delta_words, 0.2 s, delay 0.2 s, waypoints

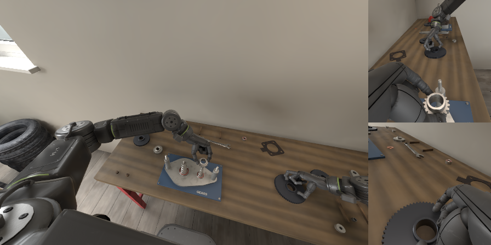R 458 587 181, -49 85 -18, -34 0 94, 30, tips 13 10 91, 13 69 91, 5 37 62, -8 34 56, -18 33 50. L 73 461 237, 13 82 -56, -98 0 -22, 18, tips 13 -18 104, 13 -59 105, 6 -38 53, -9 -36 47, -18 -35 43. Base. Camera 1427, 0 72 69, 100 0 0

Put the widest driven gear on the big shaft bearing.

R down 11 tipaway 0 close 5t500504499i500495500m500500500r500500499l501500499 L right 0 tipaway 0 close 15t501485497i502514497m500500501r500501501l500500500 B500500500
